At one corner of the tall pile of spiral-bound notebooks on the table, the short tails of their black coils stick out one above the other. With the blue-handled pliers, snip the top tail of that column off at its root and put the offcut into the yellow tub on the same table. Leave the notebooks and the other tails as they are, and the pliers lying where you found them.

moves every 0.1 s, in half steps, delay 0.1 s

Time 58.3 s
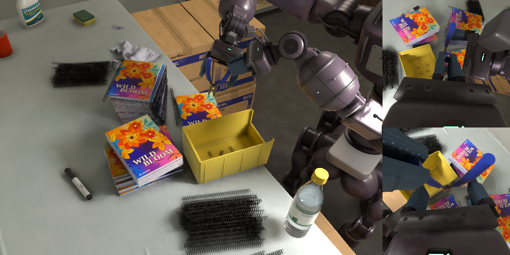C547 R523669456469556423407466513084e557639576 L532654455416552515514495599011e635668402

hold
hold
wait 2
R502498498502500502500
R499498496504500501500
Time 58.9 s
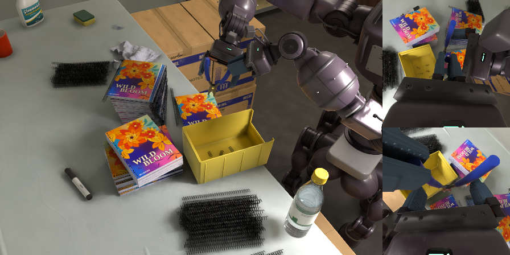C547 R524669456469556423407466513094e557639576 L532654455416552515514495599011e635668402

R497496495508500500500
R495496495512502499500
R491492498512504499500e498462482
R492492500510502500500
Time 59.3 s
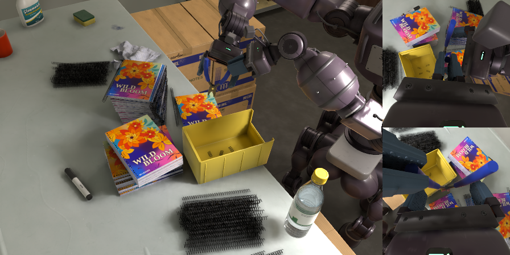C547 R523669455468560427407466513094e557632573 L532654455416552514514495599011e635668402

R494496501508500498500
R498502500504500499500
hold
hold
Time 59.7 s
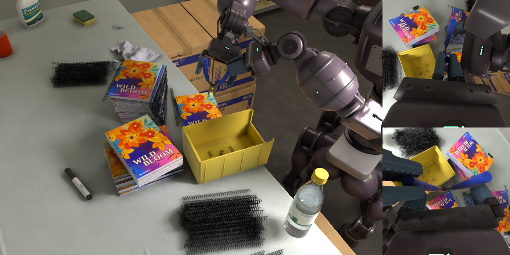C547 R521668455467564431407466512094e556632571 L532654455416553515514495599011e635668402

hold
R502502498
R507502494
R510502492
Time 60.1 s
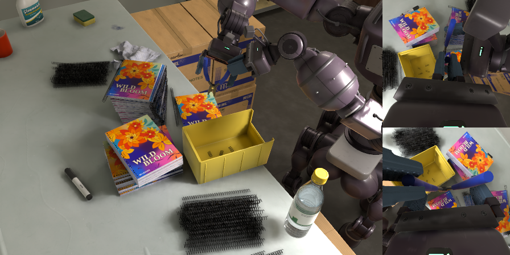C547 R521668455467564431407465512094e556633571 L532654455416553515514495599011e635668402

R512504491500500500460
R512504491500500500460
R513504493500500500460
hold
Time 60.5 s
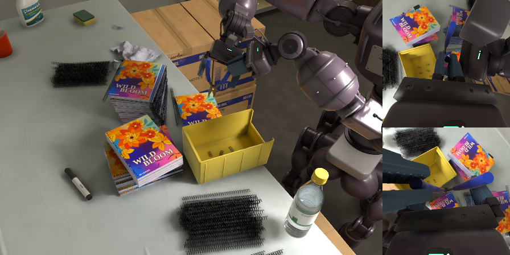C547 R523669453467564431407465513094e554636571 L532654455416553514514495599011e635667402

hold
R504502499502498500460
R503504497502498500460
R504504499502498500460
